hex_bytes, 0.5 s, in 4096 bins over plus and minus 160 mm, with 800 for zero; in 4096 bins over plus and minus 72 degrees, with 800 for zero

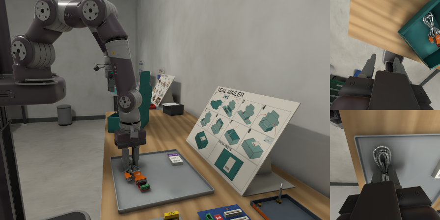R -109 335 612, 0 100 0, 88 0 48, 22. L -341 162 1247, 0 100 0, 45 0 -89, 51. Base. Camera 355, 1 22 97, 100 -3 0

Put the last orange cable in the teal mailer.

A037D555281A813894E707FD8067FD80080080074E800800800
